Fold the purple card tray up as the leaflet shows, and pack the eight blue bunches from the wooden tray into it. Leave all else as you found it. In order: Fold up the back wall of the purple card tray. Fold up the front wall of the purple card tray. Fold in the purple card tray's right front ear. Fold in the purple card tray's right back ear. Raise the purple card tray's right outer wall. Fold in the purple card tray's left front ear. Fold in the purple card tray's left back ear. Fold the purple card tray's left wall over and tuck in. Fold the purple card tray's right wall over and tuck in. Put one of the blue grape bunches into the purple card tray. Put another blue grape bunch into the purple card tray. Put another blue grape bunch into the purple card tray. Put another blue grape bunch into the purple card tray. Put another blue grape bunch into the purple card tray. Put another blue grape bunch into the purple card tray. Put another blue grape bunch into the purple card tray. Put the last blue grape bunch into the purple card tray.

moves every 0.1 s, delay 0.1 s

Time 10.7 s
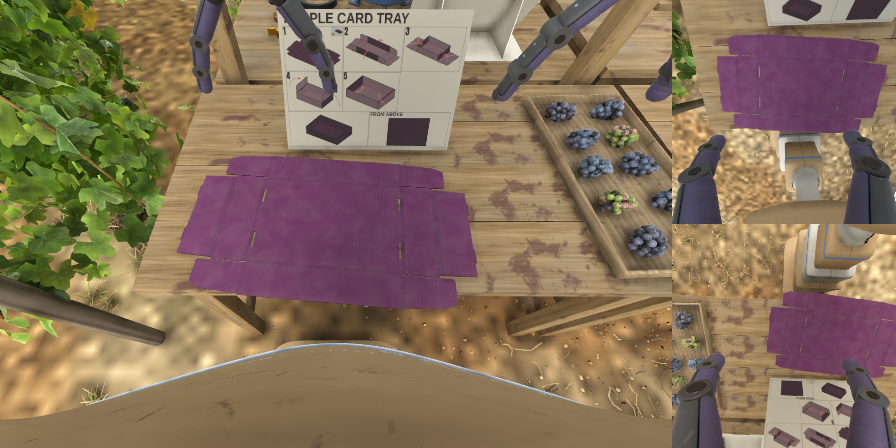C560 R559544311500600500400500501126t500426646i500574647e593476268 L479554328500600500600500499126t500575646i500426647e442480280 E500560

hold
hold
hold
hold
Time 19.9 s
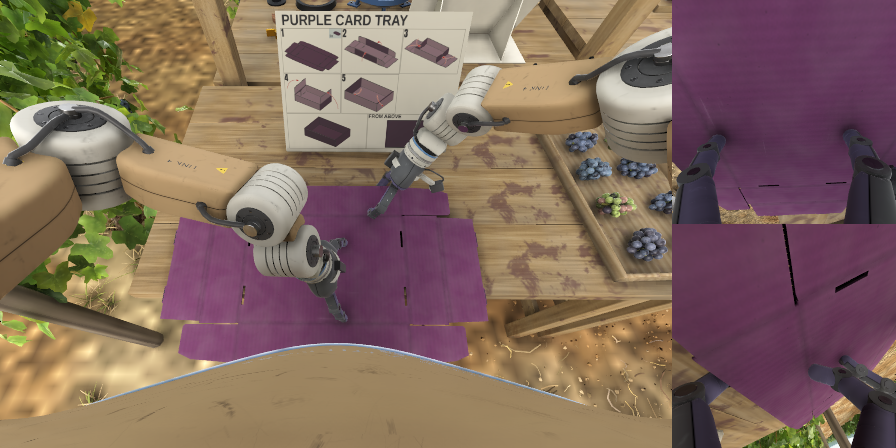C560 R520636338451585481475466409048t500468630i500532631e575543305 L503639297531594515502483599126t500575646i500426646e433558303 E500560

R500497498502499499500 L500508502490500500500
R500496498503499499500 L499510502489500500500
R500495496504499499500t500505498 L499511502488500500500t500497502
R500490488512496496500t500506497 L499510502491500500500t500496502
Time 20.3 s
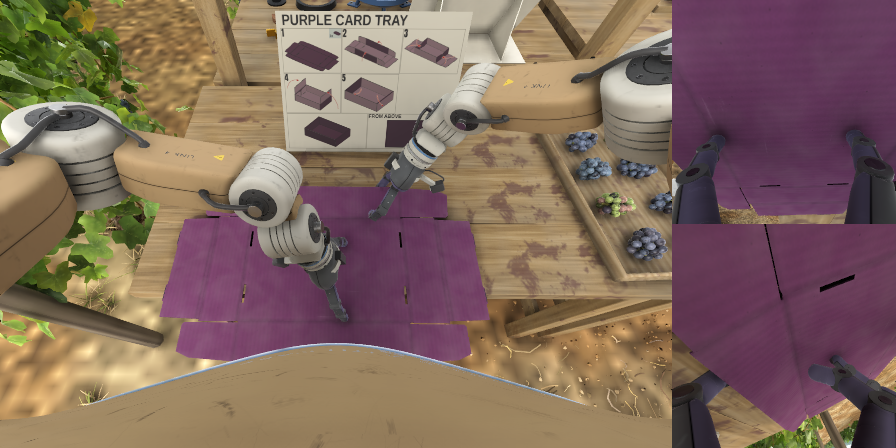C560 R520636337452586483476468408052t500463632i500532631e576543305 L503641298531595504502495600126t500578645i500425646e431558304 E500560

R501486479519492493500t500507496 L499509500494500501500t500495502i500502501
R502486471520488492500t500508495 Lt500495502
R502492468515487493500t500509495 Li500503502
R502499468509488495500 Lt500494502
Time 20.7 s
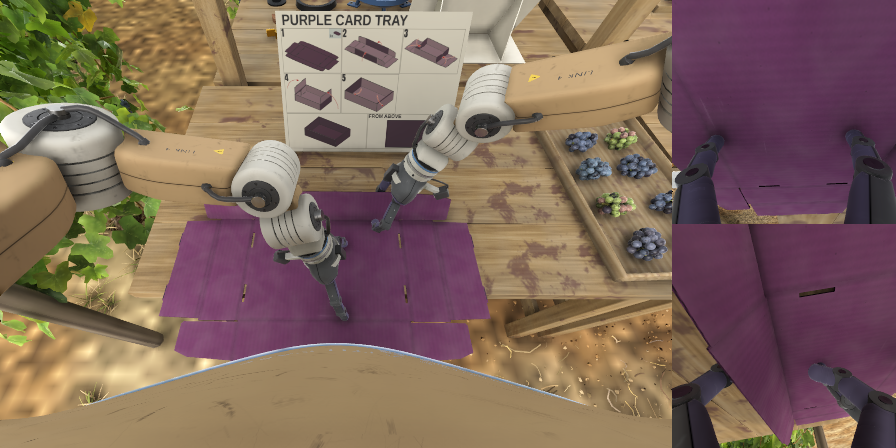C560 R521633331461592497485490402052t500463632i500532631e584534305 L503641299531595500502500600126t500577645i500424646e430559304 E500560

R502505469505490497500t500509496e506503498 Li500504502
R502508473t500509497e509512498 Lt500493503
R501509478500498499500t500509498e505514499 Lt500493503i500505502
R501507485t500509499
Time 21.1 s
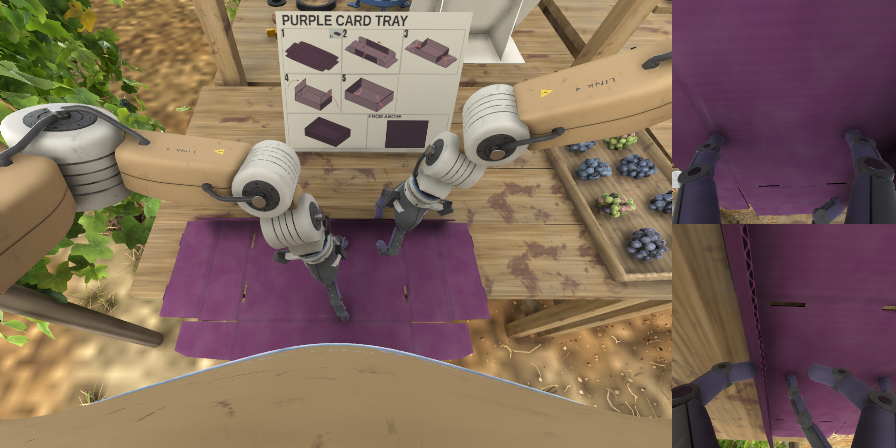C560 R522635320465594502498501400050t500465630i500532631e587534304 L504641299531595500502500600126t500577645i500424646e431559304 E500560

R500502494t500508500 Lt500492503i500506502
R500496506498501500500
R500490519497504500500t500508500 Lt500491503
R498490529494509503500 Li500507503
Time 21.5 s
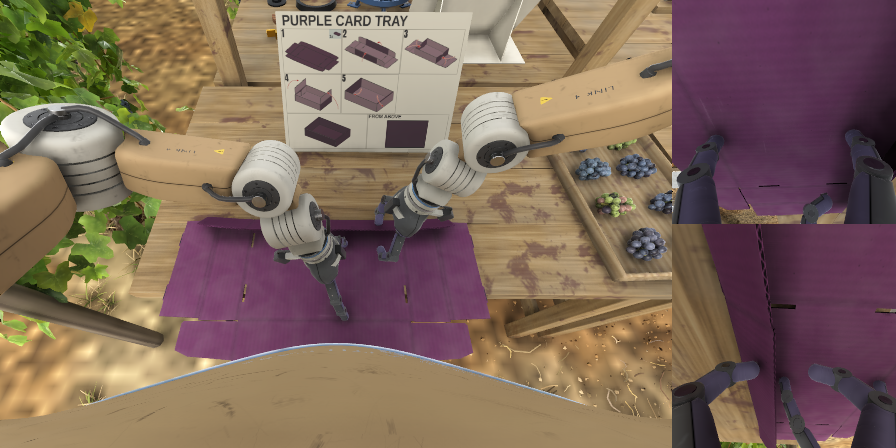C560 R522635319466594501497501400046t500469631i500532631e587535304 L503641299531595500502500600126t500577645i500424646e431559304 E500560

R497493534491513506500t500502501 Lt500490504
R498491534489512506500t500500501
R499484532488509505500t500498501 L498506498t500489504i500508503
R499473523492505504500t500495500 L498490498497500501500
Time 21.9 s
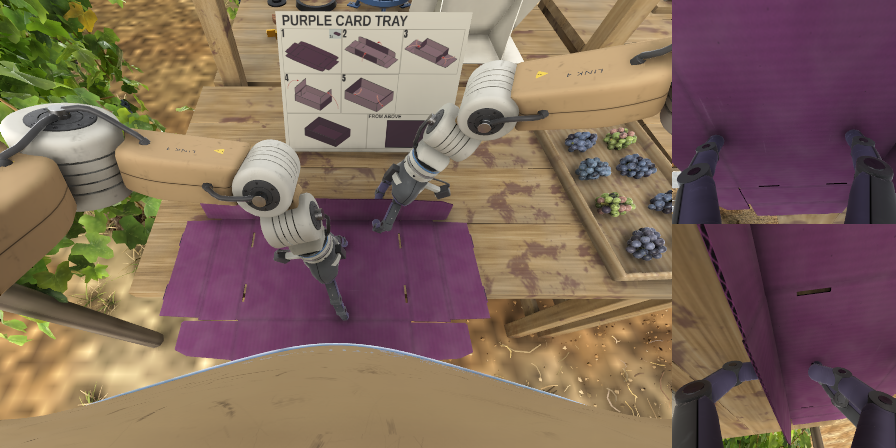C560 R521631333459591496483488402042t500473631i500532631e585537305 L503641299531595500502500600126t500577645i500424646e431559304 E500560

R499467512t500495499 L498475497499500501500t500489504i500509503
R499476504 L500476497500500500500t500499501i500502501
R500489499 Lt500506498i500496499
R500498498 Lt500507497i500495498
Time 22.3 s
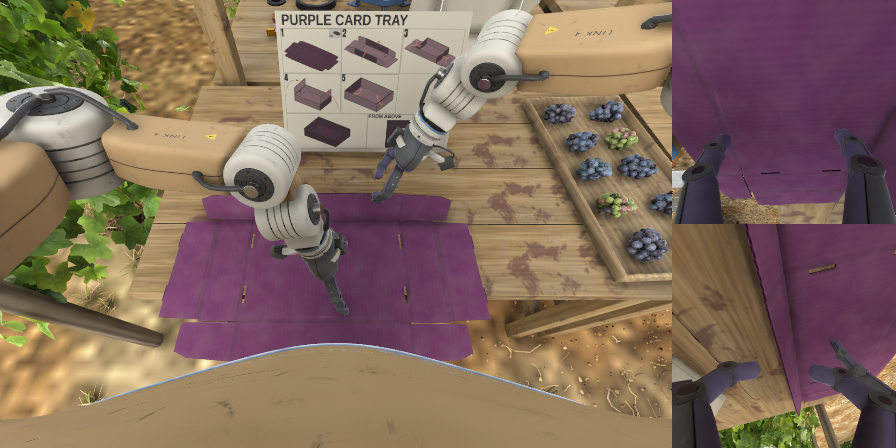C560 R520620340456589491479480404047t500468630i500532631e583532304 L503634298531595500502499600121t500568649i500431648e430554304 E500560

Lt500505498
Li500498499
hold
B496500500
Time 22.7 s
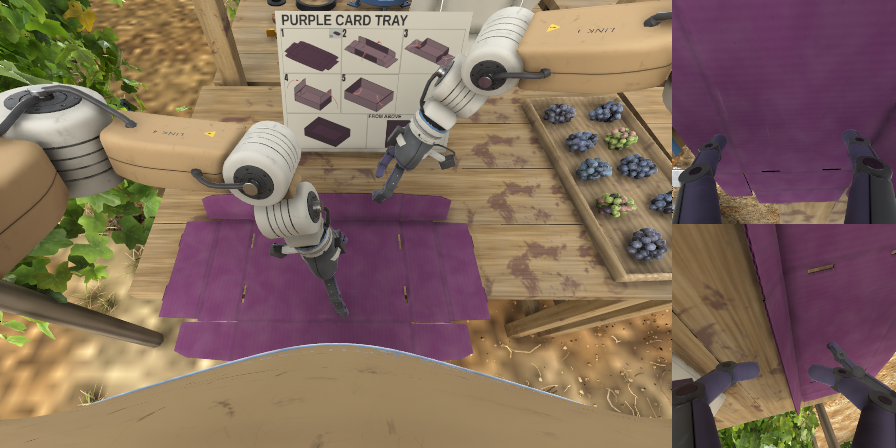C560 R520620340456589491479480404047t500468630i500532631e583532304 L503634298531595499502500600126t500574646i500427647e430554304 E500560

B484502499
B470504498
B461504497
B464504497
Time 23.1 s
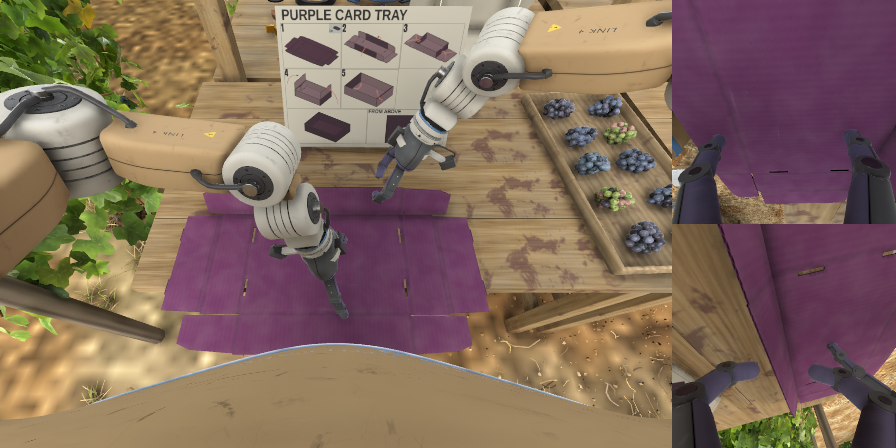C561 R520621338456589491479480404047t500468630i500532631e583531302 L503634297531595499501501600126t500574646i500426647e430554302 E500560

B476503498
hold
hold
hold
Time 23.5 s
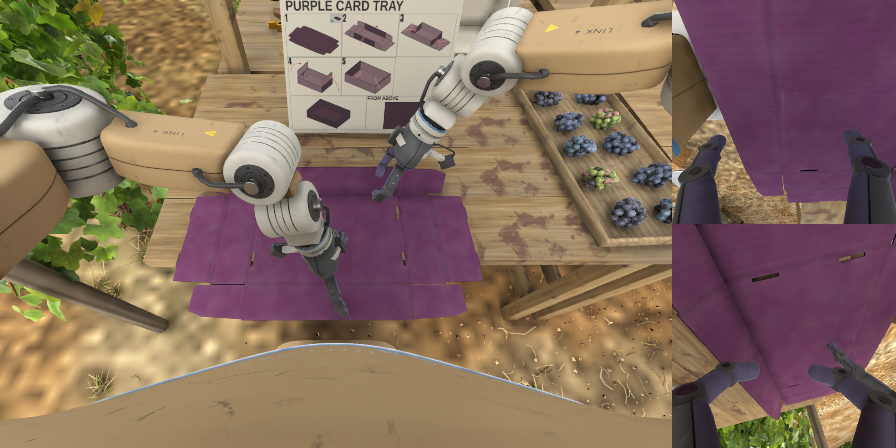C560 R521620341456589492479481404047t500468630i500532631e582532307 L503634300531595500502500600126t500574646i500426647e431554307 E500560

hold
hold
hold
hold
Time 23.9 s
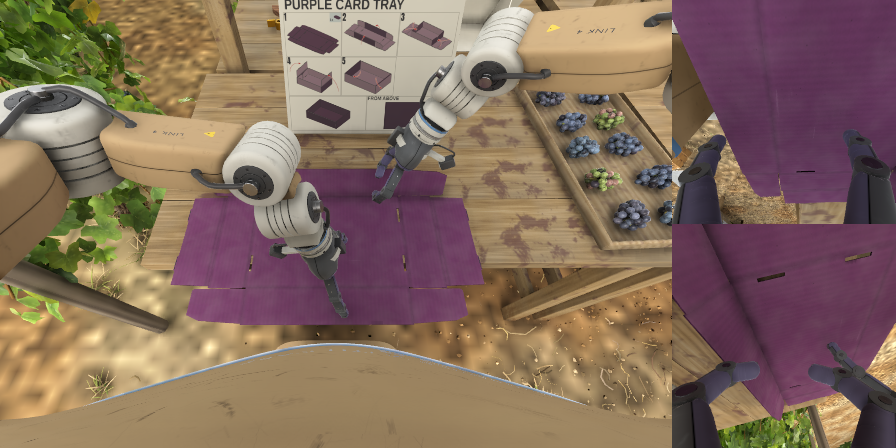C560 R520620340456589491479481404047t500468630i500532631e583532304 L503634298531595499502500600126t500574646i500426647e430554304 E500560

hold
R501504482504500500500 L501499516
R503509462509500500500 L502499534
R504515444515499501500 L503499547
